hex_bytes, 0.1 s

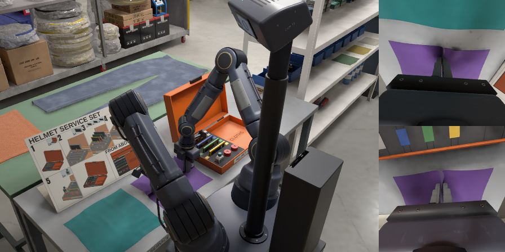R -10 963 1150, 0 100 0, 72 0 -69, 7. L -137 962 1018, 0 100 0, -72 0 69, 2. Base. Camera 976, 0 54 84, 100 0 0

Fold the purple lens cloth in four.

800800800800800800F297FA805800800800800F2D800800800
